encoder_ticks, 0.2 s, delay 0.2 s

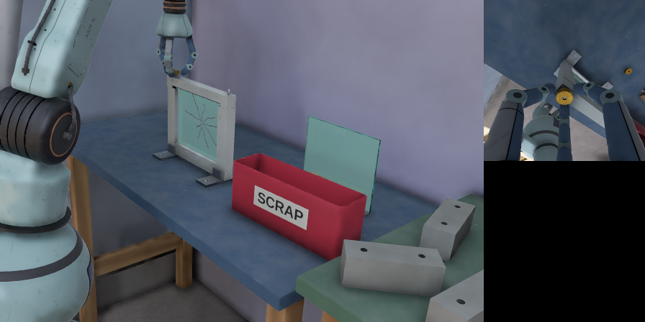R joints -50 18 80 -9 74 117, 346 383 238, 0 0 -100, 41 -91 0, 34, tips 0 -25 147, 22 13 147, -21 13 146. Torso joints 146. Base. Camera -85 -907 512, 42 83 -36, 90 -43 5
1482,2257,2962,1946,2889,3384,34,0,-25,147,22,13,147,-21,13,146,146,0,0,2048

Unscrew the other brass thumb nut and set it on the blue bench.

1482,2257,2962,1945,2888,3924,23,0,-17,147,17,9,147,-16,10,146,146,0,0,2048
